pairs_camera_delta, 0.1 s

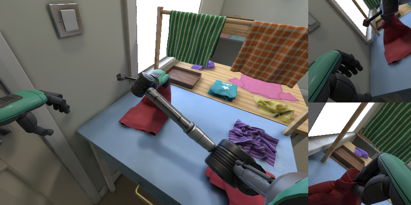R 17 -77 645, 15 38 91, 38 -88 30, 0, tips 16 36 123, 21 48 125, 4 46 125, -12 47 122, -27 49 109. L -264 47 369, 4 51 86, -29 83 -48, 50, tips 15 -14 125, 21 -80 126, 4 -79 125, -13 -80 122, -28 -82 109. Base. Head -20 32. Camera 1281, 5 -77 -64

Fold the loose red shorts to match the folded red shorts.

R: position x=-12 y=+14 z=-22 rotation rx=+2.0 ry=+0.7 rz=-0.7 grip=+1 thumb thumb_x=+4 thumb_y=+37 thumb_z=-20 index index_x=-4 index_y=-24 index_z=-12 middle middle_x=+1 middle_y=-11 middle_z=-6 ring ring_x=+0 ring_y=+0 ring_z=+0 little little_x=+0 little_y=+0 little_z=+0 | L: position x=+0 y=+0 z=+1 grip=+1 thumb thumb_x=+0 thumb_y=+0 thumb_z=+0 index index_x=+0 index_y=+0 index_z=+0 middle middle_x=+0 middle_y=+0 middle_z=+0 ring ring_x=+0 ring_y=+0 ring_z=-1 little little_x=+0 little_y=+0 little_z=+0 | base forward=+0 left=+0 turn_left=+0.0
